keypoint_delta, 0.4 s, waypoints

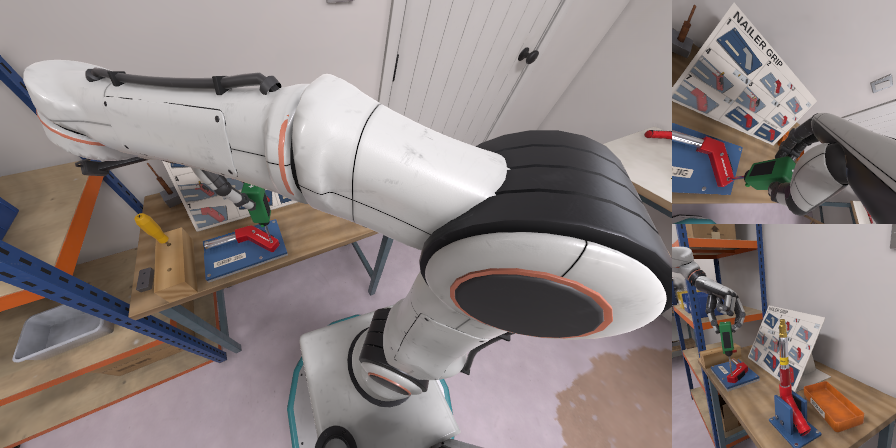R -194 371 386, 34 94 -1, 2 0 100, 36, tips 21 38 177, 34 94 177, 10 95 178, -14 60 79, -31 59 72. Base. Camera 615, 0 78 62, 100 0 0

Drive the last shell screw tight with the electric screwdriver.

R500497492506500530491499499t517537487i497482495m499484495r500500500l501500500
